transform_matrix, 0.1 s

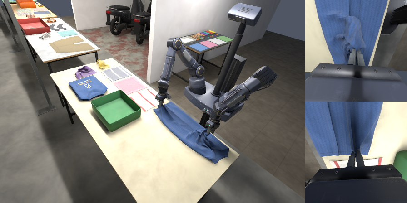R 406 -247 79, 0 0 -100, 100 0 0, 5. L 344 211 116, 0 0 -100, -100 1 0, 4. Base. Camera 1233 513 1045, -53 -55 -64, -76 64 8
right matrix: 0.001 1.000 0.004 0.406 1.000 -0.001 -0.001 -0.247 -0.001 0.004 -1.000 0.079; gripper: 0.005
left matrix: -0.005 -1.000 0.001 0.344 -1.000 0.005 -0.002 0.211 0.002 -0.001 -1.000 0.116; gripper: 0.004
base: 0.000 0.000 0.000

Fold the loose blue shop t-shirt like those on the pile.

right matrix: 0.002 1.000 0.003 0.413 1.000 -0.002 0.000 -0.247 0.000 0.003 -1.000 0.089; gripper: 0.004
left matrix: -0.005 -1.000 0.001 0.363 -1.000 0.005 -0.002 0.214 0.002 -0.001 -1.000 0.138; gripper: 0.000
